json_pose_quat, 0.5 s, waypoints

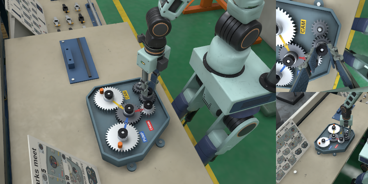R 299 -32 101, 0 0 -100, -91 -41 1, 31. Base. Camera 605 551 828, -27 -60 -75, -94 34 7
{"arm": {"position": [0.299, -0.032, 0.101], "rotation": [0.003, 0.841, -0.541, -0.001], "gripper": 0.031}, "base": [0.000, 0.000, 0.000]}

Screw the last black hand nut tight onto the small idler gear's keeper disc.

{"arm": {"position": [0.299, -0.031, 0.101], "rotation": [0.000, 0.841, -0.540, 0.001], "gripper": 0.018}}
